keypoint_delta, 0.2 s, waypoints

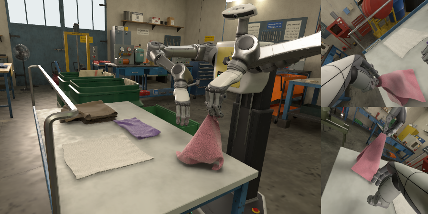R 119 311 914, 0 100 1, 0 1 -100, 38, tips 14 23 134, 25 78 135, 6 77 135, -11 78 131. L 202 200 698, 8 100 4, 87 -9 49, 0, tips 19 -51 132, 28 -62 136, 5 -57 134, -11 -54 132. Base. Camera 1236, 1 26 96, 100 -4 0

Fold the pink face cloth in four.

R514505488500500505500500496t500500500i500500500m500500500r500500500 L503508496t503471483i493524489m500509496r500500500 B500500500
